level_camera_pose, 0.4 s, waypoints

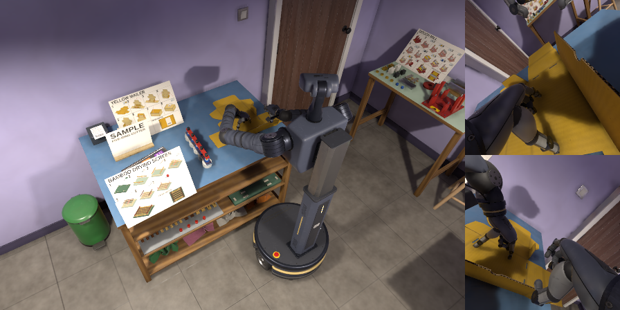R 227 1440 1662, -18 91 37, -36 -42 83, 32, tips 16 14 109, 16 79 109, 6 44 74, -10 40 66, -21 39 60. L 80 1564 1702, 1 100 3, -77 3 -64, 70, tips 14 13 121, 16 -101 125, 6 -43 74, -10 -40 66, -21 -39 59. Base. Camera 2397, 0 74 67, 100 0 0
R557860666482591537464458583032t500500500i500500500m500500500r500500500l500500500 L520891675501600503423503436070t500500500i500500500m500500500r500500500l500500500 B500500500

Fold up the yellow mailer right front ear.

R568864661490596525481473594033t500500499 L520896674500600500423500437055t502495502i503510502
